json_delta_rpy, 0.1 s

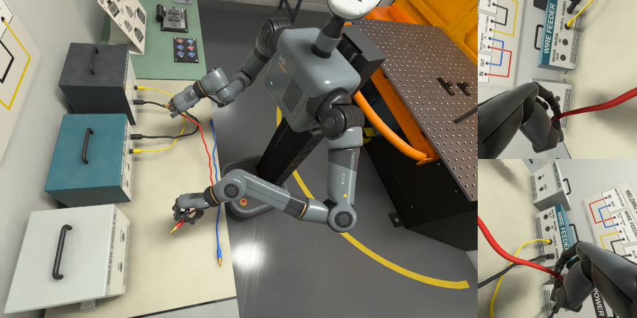R 493 -157 984, 35 -41 -84, 89 44 15, 0, tips 16 34 107, 24 52 110, 6 45 64, -14 43 56. L 591 275 962, 44 44 -78, -76 64 -8, 0, tips 16 -35 107, 24 -52 109, 6 -45 63, -14 -43 56. Base. Camera 619 465 1719, -34 -39 -86, -90 39 18

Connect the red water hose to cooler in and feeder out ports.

{"right": {"position": {"x": 11.5, "y": 20.0, "z": 0.1}, "rotation": {"roll": -0.1, "pitch": 0.9, "yaw": 1.9}, "thumb": {"thumb_x": 0.0, "thumb_y": 1.5, "thumb_z": -0.5}, "index": {"index_x": 0.0, "index_y": -1.6, "index_z": -1.0}}, "left": {"position": {"x": 11.3, "y": 8.0, "z": 5.2}, "rotation": {"roll": 1.4, "pitch": 1.1, "yaw": -3.0}, "thumb": {"thumb_x": 0.0, "thumb_y": -1.0, "thumb_z": -0.5}}}
